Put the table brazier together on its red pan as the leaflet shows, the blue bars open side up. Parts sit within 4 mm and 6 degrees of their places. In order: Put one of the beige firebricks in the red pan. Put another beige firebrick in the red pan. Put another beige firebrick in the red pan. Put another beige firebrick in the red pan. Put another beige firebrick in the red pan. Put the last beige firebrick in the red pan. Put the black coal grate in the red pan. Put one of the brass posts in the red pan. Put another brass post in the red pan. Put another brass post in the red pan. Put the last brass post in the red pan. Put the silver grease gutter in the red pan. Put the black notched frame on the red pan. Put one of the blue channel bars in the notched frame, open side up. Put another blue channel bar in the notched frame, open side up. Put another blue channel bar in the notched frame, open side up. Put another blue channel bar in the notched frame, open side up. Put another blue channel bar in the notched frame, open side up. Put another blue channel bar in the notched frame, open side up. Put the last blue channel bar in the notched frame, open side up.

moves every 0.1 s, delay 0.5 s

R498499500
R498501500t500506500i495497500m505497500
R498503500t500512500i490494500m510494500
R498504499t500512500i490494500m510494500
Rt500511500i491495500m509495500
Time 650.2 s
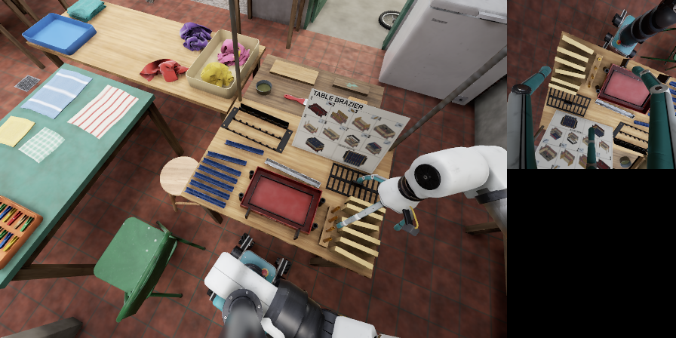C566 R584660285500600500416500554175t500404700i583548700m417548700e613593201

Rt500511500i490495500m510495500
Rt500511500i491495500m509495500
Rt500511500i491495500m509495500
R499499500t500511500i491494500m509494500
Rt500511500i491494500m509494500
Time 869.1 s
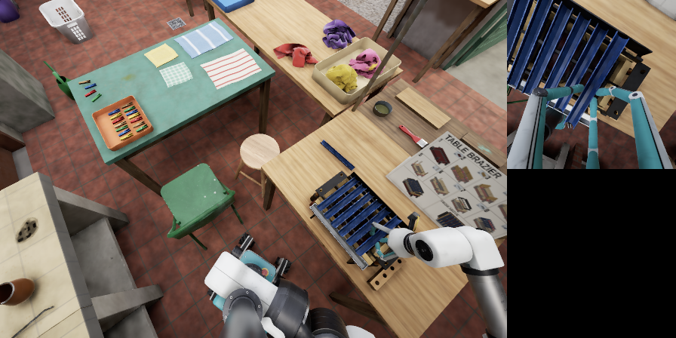C566 R611702268507598516558508419021t500477699i509511698m490511697e630648174

hold
hold
hold
Ri494491496m506492497
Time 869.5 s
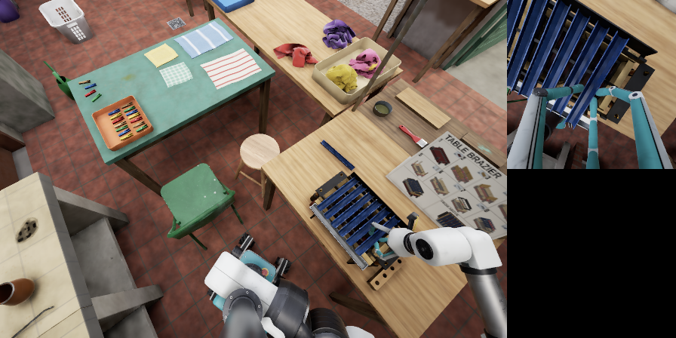C566 R612706268505599516558510419021t500477699i509511698m490511697e629649173

Rt500510497i499494498m501494499
Rt500502499i508499501m493499501
Rt500497500i513502502m487502502
Rt500497500i514503502m487503502
Rt500498500i511503502m489503502
Rt500498500i506502501m496501501
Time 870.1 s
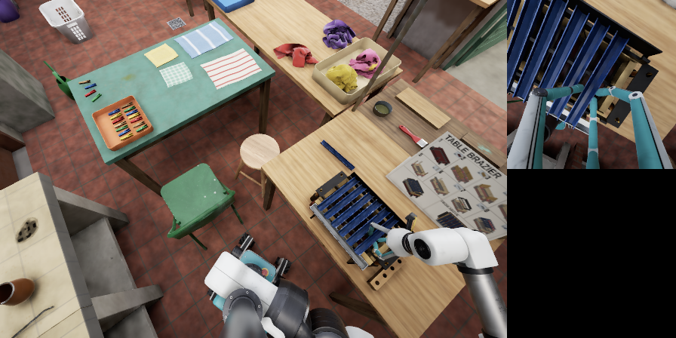C566 R612708269505599516558510419021t500477699i509511697m490511697e629650172

R499498500m500500501
R499496499i505502501
R499486499i505502501
R499474500m499500500
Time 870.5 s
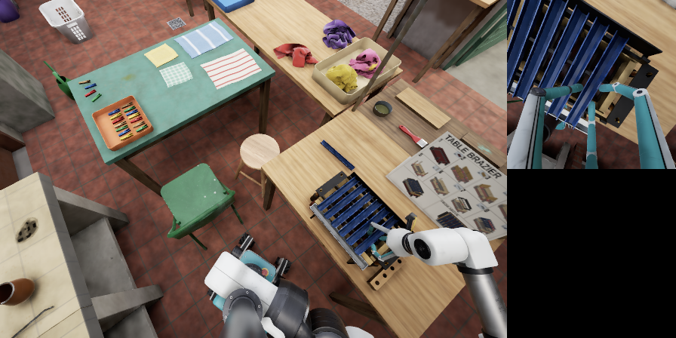C566 R612708269505599516558510419039t500474699i521513699m477514699e629650172

R498457503500501500500i501500500m500500499e501488507
R497446509500504500500t500501500i498499499e503480515
R495446525500510501500i497499499e507472533
R494455543499517501500
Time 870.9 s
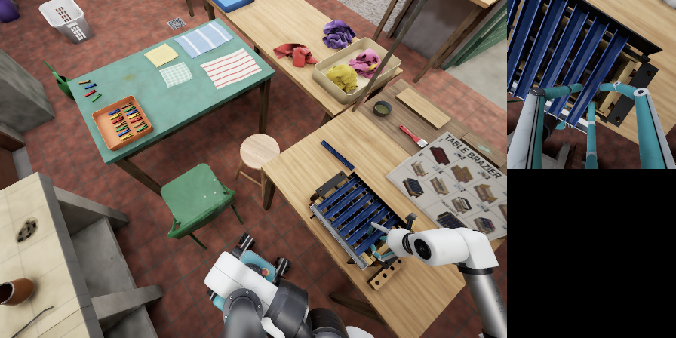C566 R612707268505599516558510419042t500473699i525514700m477514700e629649172

R493470560499523502500i499500500
R491483569499526502500
R490494572500528502500
R491501573500529502500
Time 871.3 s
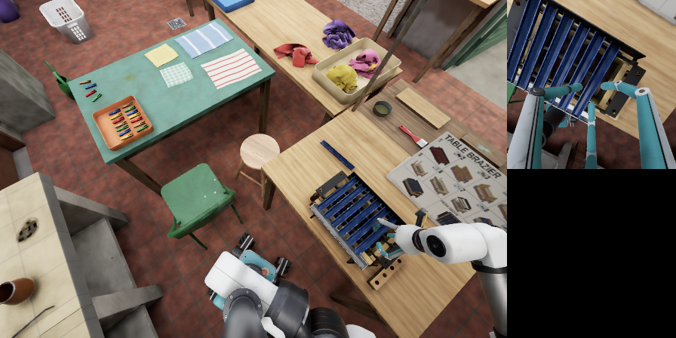C566 R612693272505599516555511417041t500473699i524514699m477513699e631644178

R491507573501529502500e494484567
R491511573501529502500
R491513572502528502500
R491516571502528502500
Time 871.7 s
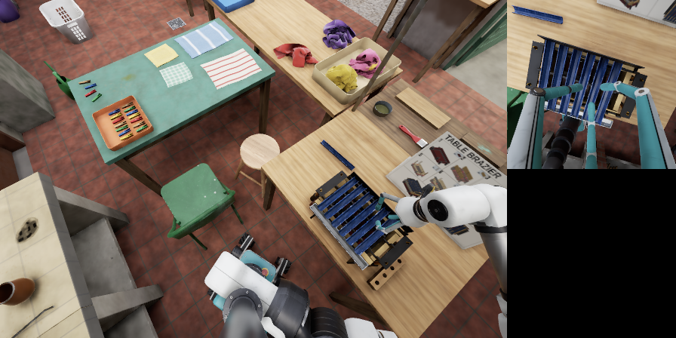C566 R610685291506599513531510405041t500473699i524514699m477513699e633634201

R491519570502528502500
R492521570502528501500
R492523570502527501500
R492524569502527501500
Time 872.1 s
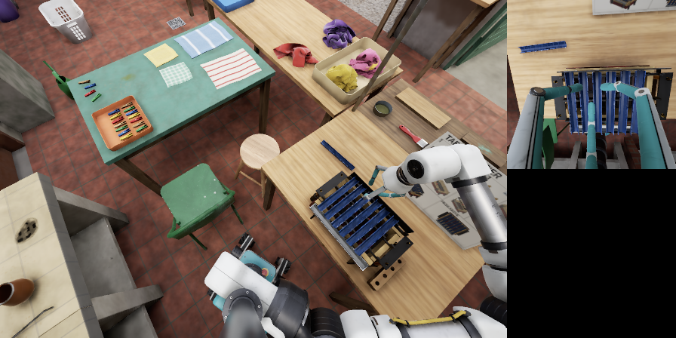C566 R608688314507599510498510401041t500473699i524514699m477513699e631628224

R492526568502527501500
R492529566502526501500
R492532565503526501500
R492536563503525501500
